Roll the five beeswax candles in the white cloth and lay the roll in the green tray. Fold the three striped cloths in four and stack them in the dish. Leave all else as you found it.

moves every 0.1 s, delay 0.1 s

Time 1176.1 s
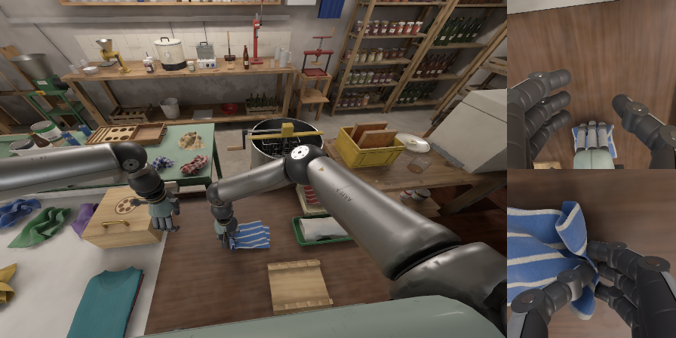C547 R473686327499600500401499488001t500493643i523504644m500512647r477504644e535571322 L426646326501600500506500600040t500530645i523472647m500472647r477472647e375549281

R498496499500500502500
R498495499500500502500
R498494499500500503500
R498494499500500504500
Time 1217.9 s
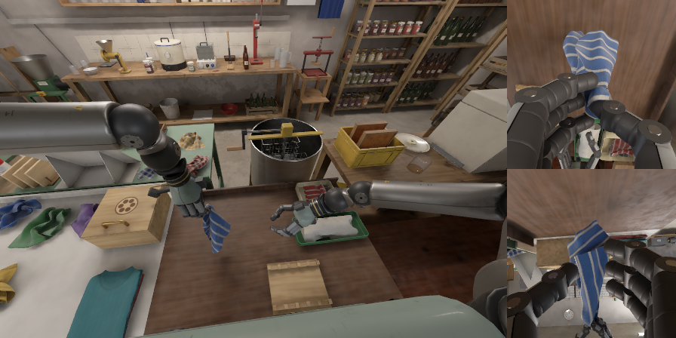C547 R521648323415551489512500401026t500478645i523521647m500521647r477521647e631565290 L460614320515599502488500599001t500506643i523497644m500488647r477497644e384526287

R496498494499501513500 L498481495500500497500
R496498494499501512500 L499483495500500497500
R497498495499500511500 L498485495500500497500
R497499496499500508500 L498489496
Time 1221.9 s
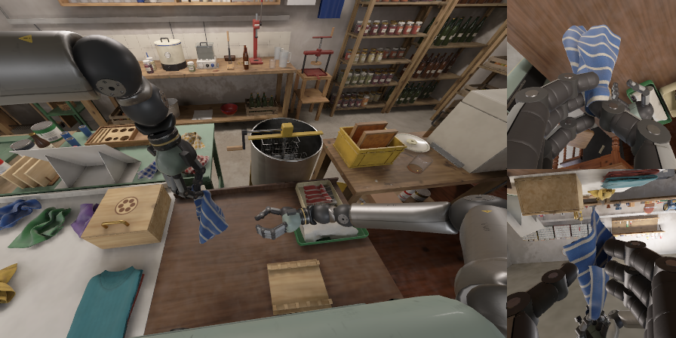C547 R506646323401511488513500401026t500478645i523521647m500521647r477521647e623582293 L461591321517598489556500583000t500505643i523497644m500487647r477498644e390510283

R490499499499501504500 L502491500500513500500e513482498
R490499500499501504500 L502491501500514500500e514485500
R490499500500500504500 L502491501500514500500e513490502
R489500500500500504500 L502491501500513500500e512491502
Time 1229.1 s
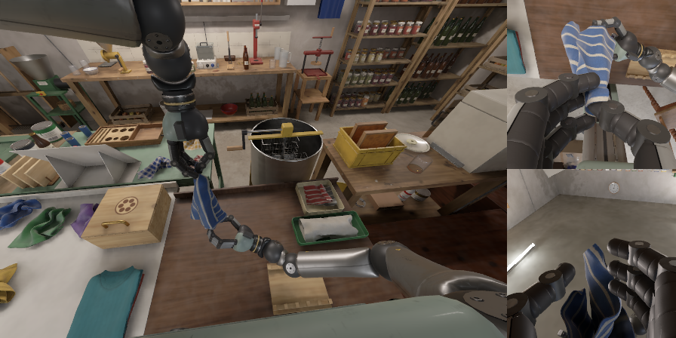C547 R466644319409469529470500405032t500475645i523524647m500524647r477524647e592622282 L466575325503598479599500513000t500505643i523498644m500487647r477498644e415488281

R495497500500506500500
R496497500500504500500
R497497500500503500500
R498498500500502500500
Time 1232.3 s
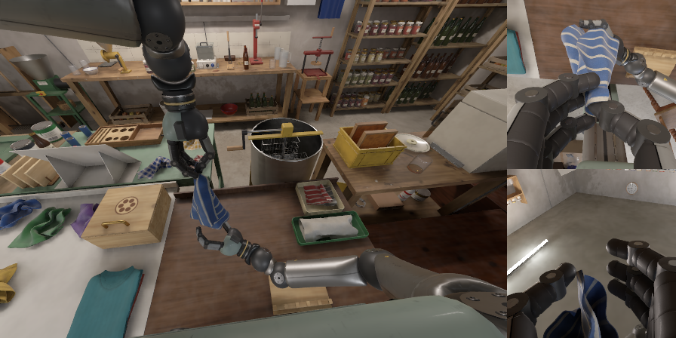C547 R458642318413469537461500408030t500475645i523523647m500523647r477523647e586626280 L466575325503598479599500513000t500505643i523498644m500487647r477498644e415488281

hold
hold
hold
hold
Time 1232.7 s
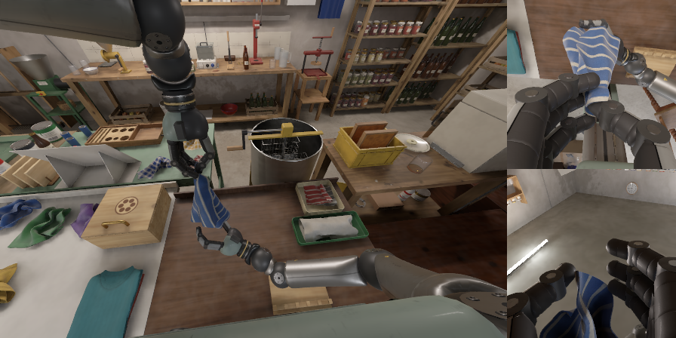C547 R458642318413469537461500408030t500475645i523523647m500523647r477523647e586626280 L466575325503598479599500513000t500505642i523498644m500487647r477498644e415488281

hold
hold
hold
hold
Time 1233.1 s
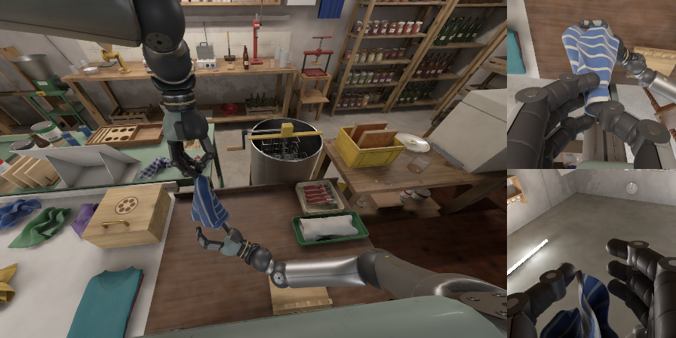C547 R458642318413469537461500408030t500475645i523523647m500523647r477523647e586626280 L466575325503598479599500513000t500505642i523498644m500487647r477498644e415488281

hold
hold
hold
hold
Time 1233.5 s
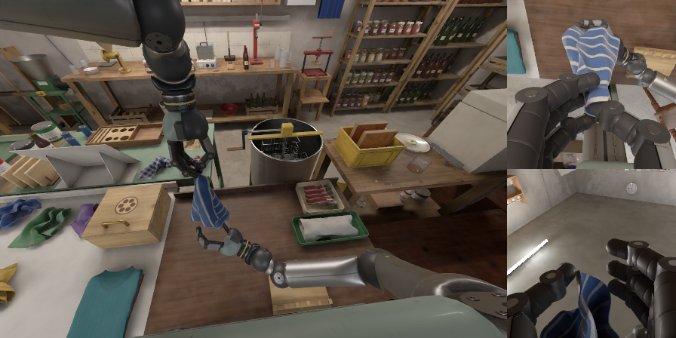C547 R458642318413469537461500408030t500475645i523523647m500523647r477523647e586626280 L466575325503598479599500513000t500505642i523498644m500487647r477498644e415488281

hold
hold
hold
hold
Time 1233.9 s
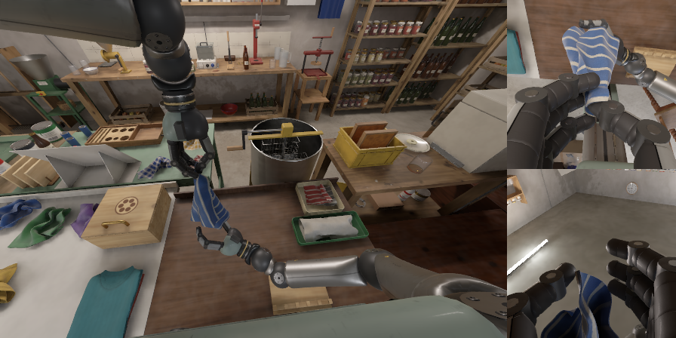C547 R458642318413469537461500408030t500475645i523523647m500523647r477523647e586626280 L466575325503598479599500513000t500505642i523498644m500487647r477498644e415488281

R501497498
R503494498t500501500i500498500m500499500r500498500
R504494498t500504499m500498500
R504495499t500502500i500499500
R503496501t500504500i500496500m500496500r500496500
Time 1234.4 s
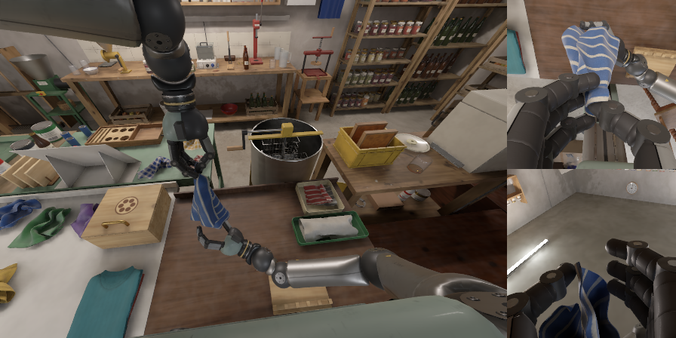C547 R459640318413469537461500408028t500477645i523522647m500522647r477522647e588625280 L466575325503598479599500513000t500505642i523498644m500487647r477498644e415488281

R502498503t500502500i500499500m500499500r500498500
R501499503t500507498i500496499m500497499r500496499
R501499503t500502500i500498500m500497500r500498500
Rt500504500i500495500m500495500r500495500
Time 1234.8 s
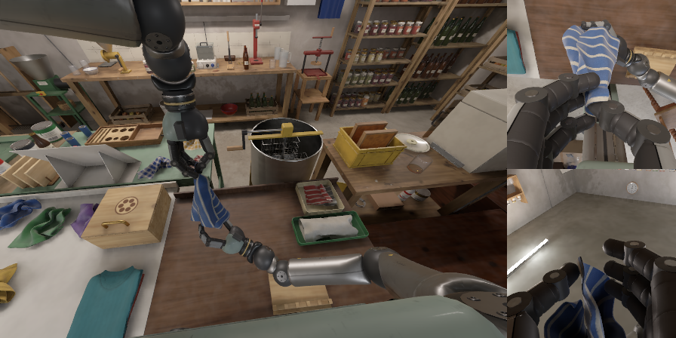C547 R460640319413469537461500408021t500481644i523519646m500519646r477519646e589624280 L466575325503598479599500513000t500505642i523498644m500487647r477498644e415488281

hold
Rt500502500i500499500m500499500r500499500
Rt500507498i500497499m500497499r500497499
Rt500501500i500499500m500499500r500499500
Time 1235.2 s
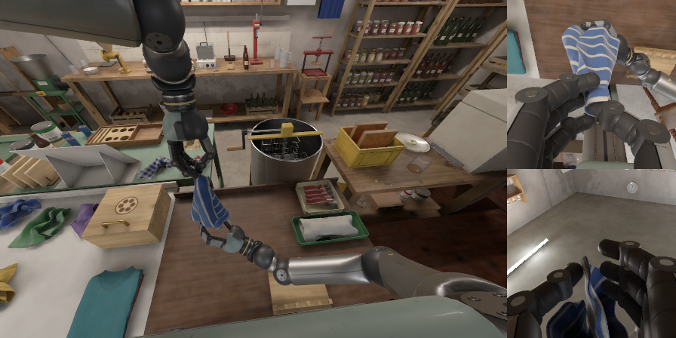C547 R460640320413469537461500408015t500483645i523516646m500516647r477515647e589624281 L466575325503598479599500513000t500505642i523498644m500487647r477498644e415488281

Rt500504498i500498499m500497499r500497499
Rt500498501i500500501m500500501r500500501
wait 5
R501498499t500501500i500497499m500497499r500497499
Rt500504500i500494499m500494499r500494499
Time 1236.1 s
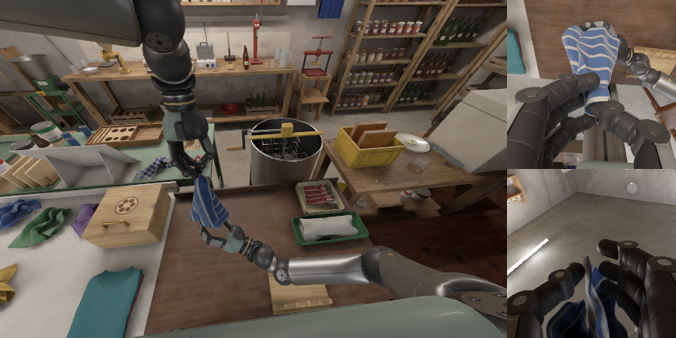C547 R460640320413469537461500408013t500484645i523515647m500515647r477514647e589624281 L466575325503598479599500513000t500505642i523498644m500487647r477498644e415488281

Ri500494500
Rt500504500m500495500r500495500
Rt500505500i500496500m500496500r500496500
Ri500495500m500496500r500496500
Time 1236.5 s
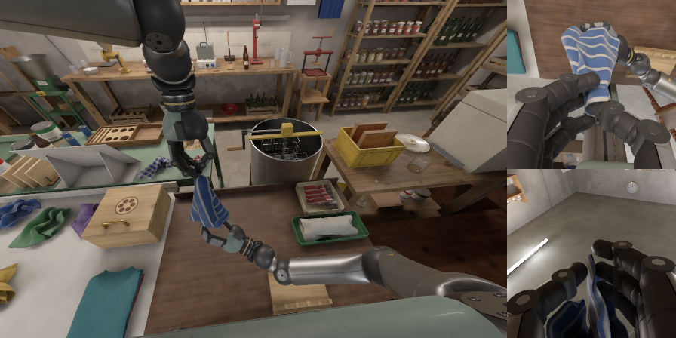C547 R460639320413469537461500408004t500488645i523509647m500509646r477509646e589624281 L466575325503598479599500513000t500505642i523498644m500487647r477498644e415488281

Rt500504500i500495500m500495500r500495500
Rt500505500i500495500m500495500r500495500
Rt500506500i500495500m500494500r500495500
Ri500495500m500493499r500496500
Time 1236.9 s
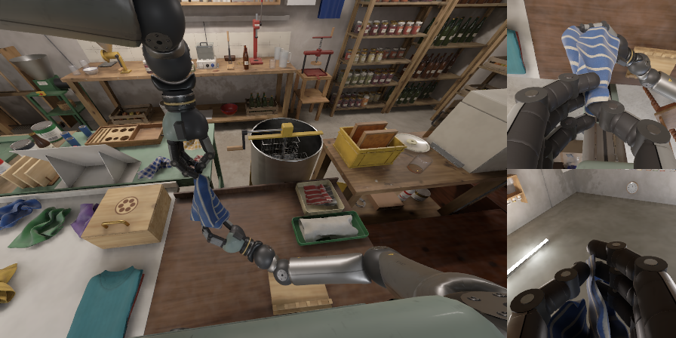C547 R460639320413469537461500408000t500490646i523504647m500507648r477504647e589624281 L466575325503598479599500513000t500505642i523498644m500487647r477498644e415488281

Rt500507497i500497499m500494498r500498499
Rt500514493i500494497m500490495r500494497
Rt500521489i500491496m500486494r500491496
Rt500521489i500492496m500485493
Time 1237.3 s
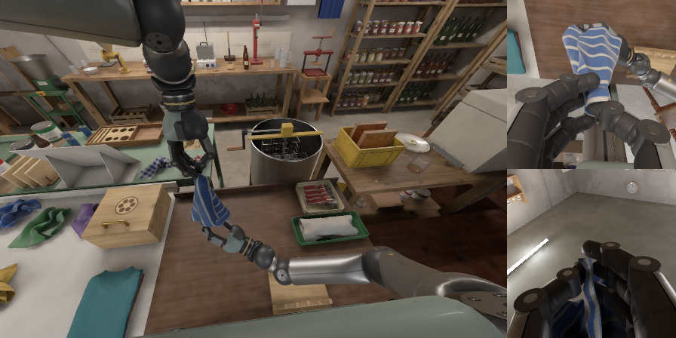C547 R460639320413469537461500408000t500491646i523499645m500508648r477499645e589624281 L466575325503598479599500513000t500505642i523498644m500487647r477498644e415488281

Rm500484494
hold
hold
hold
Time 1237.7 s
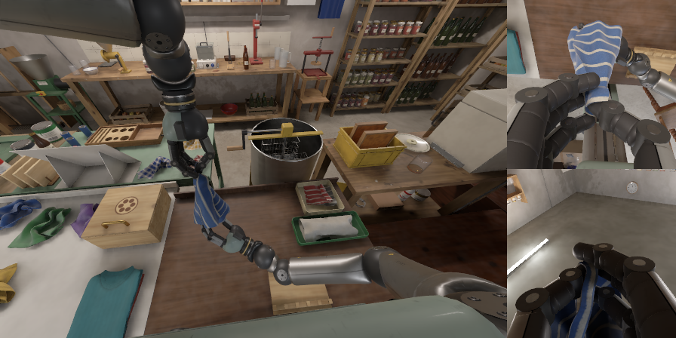C547 R460639320413469537461500408000t500494645i523493642m500510649r477495644e589624281 L466575325503598479599500513000t500505642i523498644m500487647r477498644e415488281

hold
hold
hold
hold
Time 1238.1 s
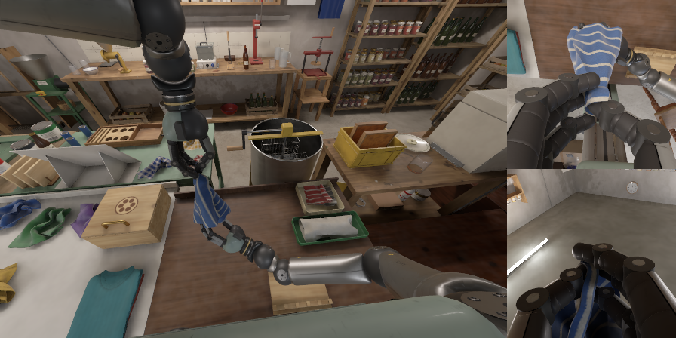C547 R460639320413469537461500408000t500494645i523492642m500510649r477495644e589624281 L466575325503598479599500513000t500505642i523498644m500487647r477498644e415488281

hold
hold
hold
hold
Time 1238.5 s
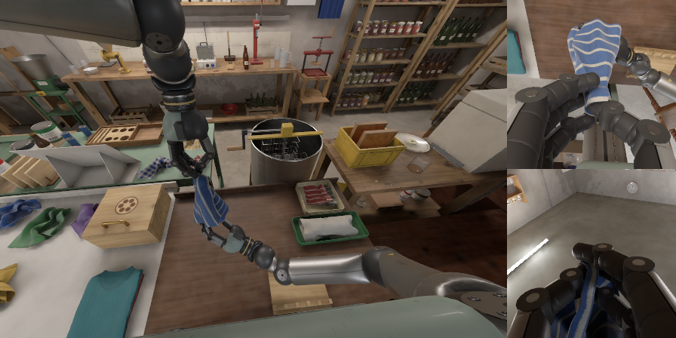C547 R460639320413469537461500408000t500494645i523492642m500510649r477495644e589624281 L466575325503598479599500513000t500505642i523498644m500487647r477498644e415488281

hold
hold
hold
hold
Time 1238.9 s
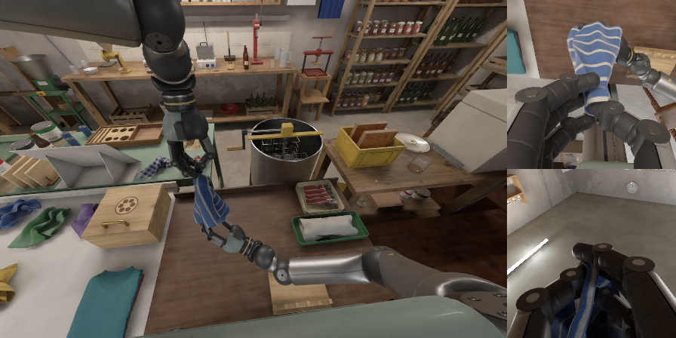C547 R460639320413469537461500408000t500494645i523492642m500510649r477495644e589624281 L466575325503598479599500513000t500505642i523498644m500487647r477498644e415488281

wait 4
R501499499500499498500 L498500498501499499500
R503498499499498497500 L497502498501496497500
R505496500499497495500 L495503498502493496500
R506495501498496494500 L493504497503491495500
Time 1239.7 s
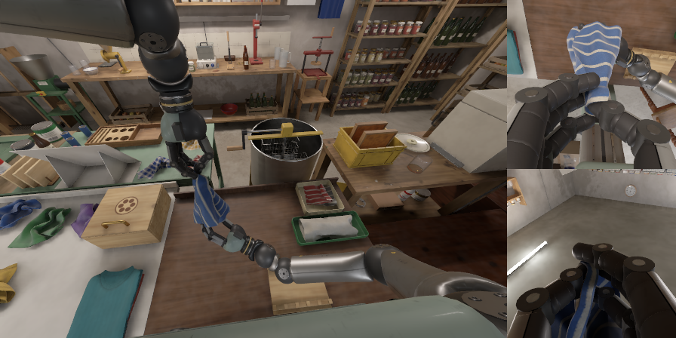C547 R461639319411472536463500407000t500494645i523492642m500510649r477494644e592621283 L465575324506598481599497517000t500505642i523498644m500487647r477498644e409490280

R509494502498495492500 L492505496503489493500
R510494501498494491500 L491506496503487492500
R510494501497493490500 L491506497503487492500
R510494501497493490500 L491507497503487493500
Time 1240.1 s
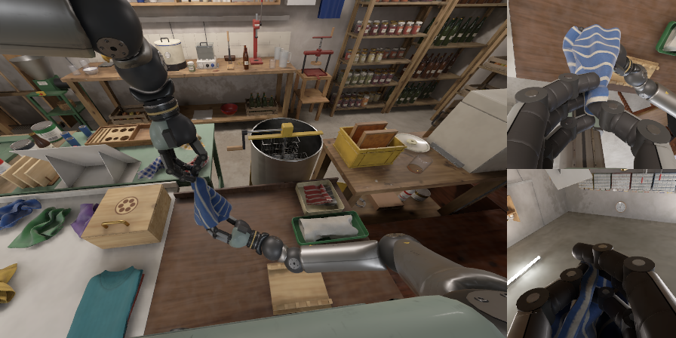C547 R465637320406485529470502405000t500495645i523492642m500510649r477494643e602612289 L462578324519597488593486534000t500505643i523498644m500487647r477498644e394498275

R510493502497494491500 L492507496503487493500
R510492502497494491500 L492507496503486493500
R510492502498494490500e514472515 L491508496502486492500
R510492501498494490500 L491509496501487492500
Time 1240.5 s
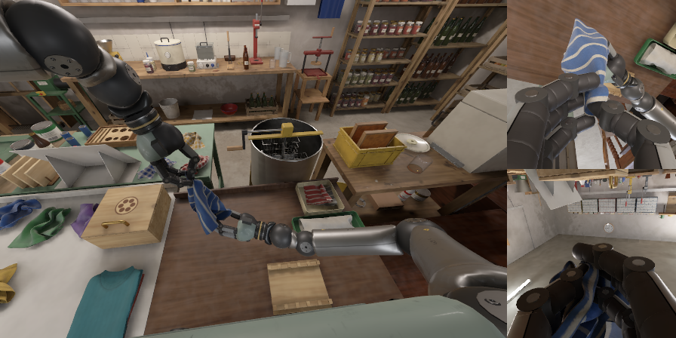C547 R469634321402500521479501402000t500495645i523492642m500511649r477494643e609601294 L458582323531595497582474551000t500505643i523498644m500487647r477498644e381507269

R510491502498494490500 L491511496499487492500
R510490502499494489500 L491513496497487493500
R510489502499495489500 L492514496496487493500
R511489501499495490500 L493515496495487493500
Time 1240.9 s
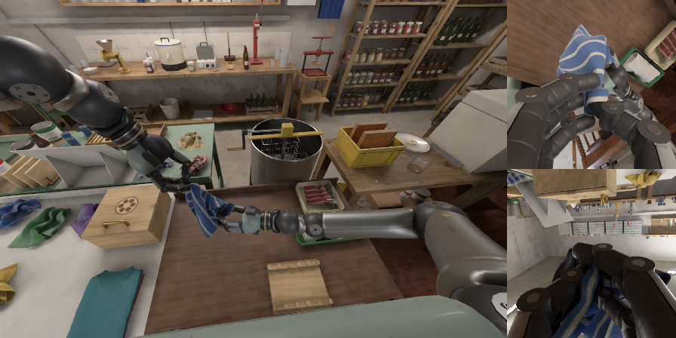C547 R473631322402517512488502401000t500495645i523492642m500511650r477494643e614590298 L454587322543590502566467567000t500505643i523498644m500487647r477498644e371517263

R510489501499495490500t500516491 L494515496494488493500e488517491
R510488501499496490500 L493516496493489492500e489518491
R509489501500496490500 L493515497493489492500e489518490
R509489501500496490500 L493516496493488493500
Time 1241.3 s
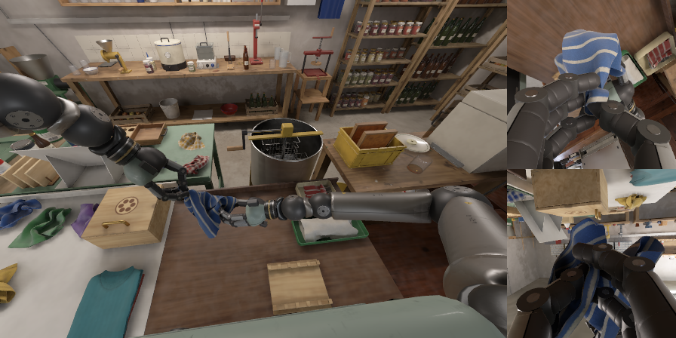C547 R477627322405532505495502400000t500495645i523492642m500511650r477494643e617580301 L451595321553585502549468581000t500505643i523498644m500487647r477498644e366526258

R509488501499496490500 L493515496494488493500
R510488501499496490500 L493516495493489492500
R510488501500496490500 L493515496493489492500
R509489501500496489500 L494515497493488493500
